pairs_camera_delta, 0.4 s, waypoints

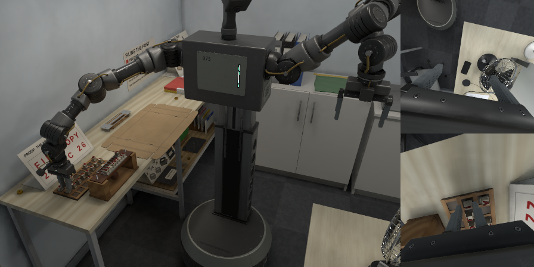R -589 231 1419, 2 85 52, -93 -18 32, 25. L 473 -44 964, 2 85 52, 91 20 -36, 110. Base. Camera 976, -2 -85 -52

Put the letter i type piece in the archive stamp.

R: position x=+0 y=+14 z=+9 rotation rx=-0.1 ry=+0.0 rz=+0.0 | L: position x=+0 y=+0 z=+0 | base forward=+0 left=+0 turn_left=+0.0
